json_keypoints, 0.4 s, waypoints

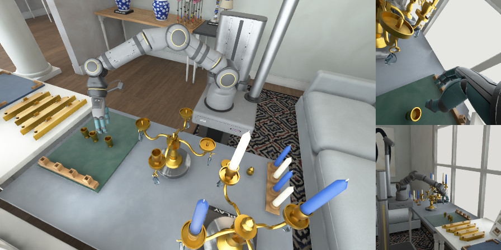R 430 -378 150, 0 2 -100, 92 38 1, 40, tips 13 13 104, 20 66 105, 5 65 105. Base. Camera 791 60 656, -69 -20 -70, -34 94 7
{"arm": {"points": [429.4, -380.2, 269.7, 401.9, -389.2, 149.4, 457.1, -366.5, 150.0], "thumb": [12.9, 13.3, 104.5], "index": [20.0, 65.6, 105.3], "middle": [5.4, 65.5, 105.2]}, "base": [0.0, 0.0, 0.000]}

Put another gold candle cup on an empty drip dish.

{"arm": {"points": [418.6, -407.6, 184.5, 389.9, -415.0, 64.5, 447.7, -399.6, 64.5], "thumb": [13.0, 13.0, 104.5], "index": [19.9, 65.9, 105.3], "middle": [5.4, 64.8, 105.1]}, "base": [-0.1, 0.0, 0.000]}
